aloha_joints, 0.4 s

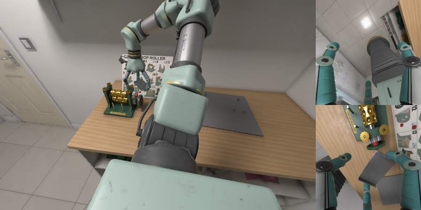R joints 16 127 -46 100 -75 75 -83, 243 -622 219, 0 3 -100, -74 -67 -2, 99, tips 0 -54 147, 53 25 147, -54 26 147. L joints 129 10 -94 75 -99 128 -68, 452 11 433, 0 0 -100, 0 -100 0, 142, tips 0 82 147, 71 -41 147, -71 -41 147. Torso joints 402. Base. Head -80 42. Camera 39 -86 583, 13 -73 -67, -98 -18 0
[2.249, 0.181, -1.635, 1.317, -1.735, 2.239, -1.186, 1.00, 0.000, 0.082, 0.147, 0.071, -0.041, 0.147, -0.071, -0.041, 0.147, 0.284, 2.216, -0.796, 1.745, -1.303, 1.310, -1.442, 0.69, 0.000, -0.054, 0.147, 0.053, 0.025, 0.147, -0.054, 0.026, 0.147, 0.402, 0.000, 0.000, 0.000, -1.394, 0.734]

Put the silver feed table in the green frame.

[2.249, 0.182, -1.635, 1.319, -1.735, 2.239, -1.184, 1.00, 0.000, 0.082, 0.147, 0.071, -0.041, 0.147, -0.071, -0.041, 0.147, -0.040, 2.153, -0.335, 1.598, -1.344, 1.464, -1.908, 0.59, 0.000, -0.054, 0.147, 0.037, 0.022, 0.146, -0.038, 0.022, 0.147, 0.402, 0.000, 0.000, 0.000, -1.392, 0.734]
